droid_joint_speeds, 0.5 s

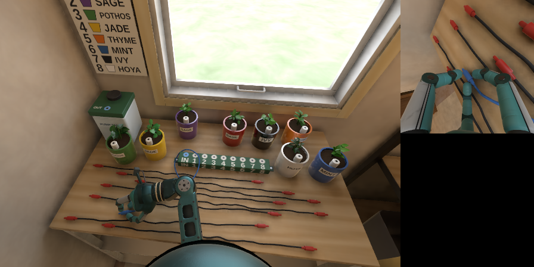R joints -16 2 101 84 -89 104, 330 291 25, -17 68 -72, 16 -70 -70, 23, tips 0 -20 151, 17 10 151, -17 10 151. Torso joints 580. Base. Head 6 48. Camera 108 9 712, 66 7 -75, 11 -99 0

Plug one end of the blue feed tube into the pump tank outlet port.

[-0.04, 0.00, -0.07, -0.01, 0.05, -0.05, 0.81, 0.000, 0.000, 0.000, 0.000, 0.000, 0.000, 0.000, 0.000, 0.000, 0.000, 0.000, 0.000, 0.000, 0.00, 0.00]
